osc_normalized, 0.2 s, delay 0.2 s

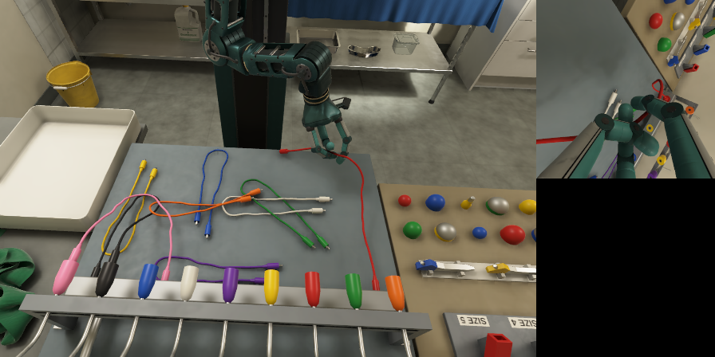R 271 227 959, 58 33 -74, 78 2 62, 21, tips 0 30 106, 15 9 152, 7 -4 137. Base. Camera 780 68 1526, -61 0 -79, -3 100 3

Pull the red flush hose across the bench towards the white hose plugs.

[-0.041, 0.093, -0.170, -0.114, 0.091, 0.150, 0.72, 0.000, 0.000, 0.000, 0.000, 0.000, 0.000, 0.000, 0.000, 0.000, 0.000, 0.000, 0.000]
